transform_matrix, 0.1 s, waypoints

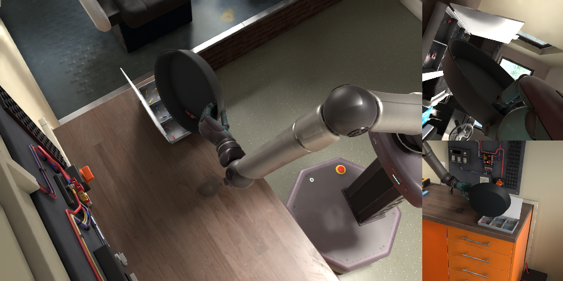R 530 -274 180, -56 -77 -29, 81 -59 3, 0, tips 15 36 123, 21 48 124, 6 50 124, -12 53 122, -28 58 109. Camera 729 259 1247, -13 -39 -91, -94 33 -1
matrix: 0.194 0.805 -0.560 0.530 0.222 -0.592 -0.774 -0.274 -0.956 0.026 -0.294 0.180; gripper: 0.000; thumb: 0.015 0.036 0.123; index: 0.021 0.048 0.124; middle: 0.006 0.050 0.124; ring: -0.012 0.053 0.122; little: -0.028 0.058 0.109

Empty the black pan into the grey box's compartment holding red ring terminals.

matrix: 0.202 0.806 -0.557 0.529 0.220 -0.591 -0.776 -0.274 -0.954 0.034 -0.296 0.181; thumb: 0.016 0.064 0.109; index: 0.020 0.039 0.120; middle: 0.004 0.044 0.120; ring: -0.011 0.044 0.119; little: -0.026 0.056 0.109
